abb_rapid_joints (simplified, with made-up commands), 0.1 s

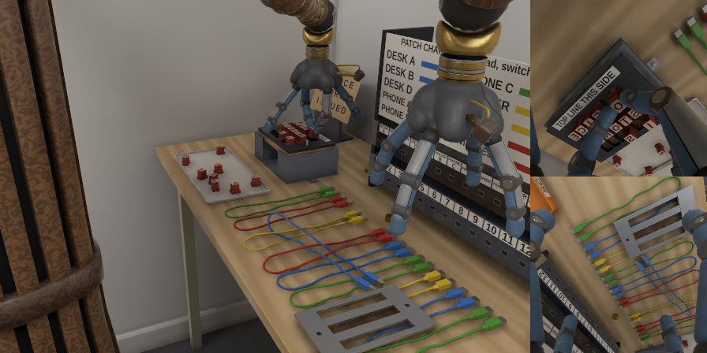R joints 100 91 -122 133 68 -66 -53, 359 -498 216, 0 0 -100, 0 100 0, 195, tips 0 -110 179, 109 0 179, 0 109 179, -109 0 179. L joints -64 70 105 86 -70 -75 44, 672 20 128, 0 0 -100, -33 -94 0, 12, tips 0 15 179, 137 0 165, 0 -17 179, -137 0 164. Torso joints 517. Camera -273 -792 550, 62 66 -42, 73 -69 0
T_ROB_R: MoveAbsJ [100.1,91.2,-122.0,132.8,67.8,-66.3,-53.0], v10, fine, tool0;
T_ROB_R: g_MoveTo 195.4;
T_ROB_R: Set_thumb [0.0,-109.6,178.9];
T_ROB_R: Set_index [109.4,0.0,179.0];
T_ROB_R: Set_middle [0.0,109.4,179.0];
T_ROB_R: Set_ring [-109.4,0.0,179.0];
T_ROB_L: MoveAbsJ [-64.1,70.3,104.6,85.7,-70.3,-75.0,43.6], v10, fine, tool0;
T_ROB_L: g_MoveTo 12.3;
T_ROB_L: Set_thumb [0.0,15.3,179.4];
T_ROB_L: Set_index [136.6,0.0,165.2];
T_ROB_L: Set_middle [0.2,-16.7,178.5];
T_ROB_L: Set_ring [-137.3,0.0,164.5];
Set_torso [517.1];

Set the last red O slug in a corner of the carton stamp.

T_ROB_L: MoveAbsJ [-63.6,70.4,105.0,85.9,-69.4,-75.4,42.3], v20, fine, tool0;
T_ROB_L: g_MoveTo 0.0;
T_ROB_L: Set_thumb [0.0,12.0,177.4];
T_ROB_L: Set_index [137.2,0.0,164.5];
T_ROB_L: Set_middle [0.2,-12.2,176.2];
T_ROB_L: Set_ring [-137.0,0.0,164.7];
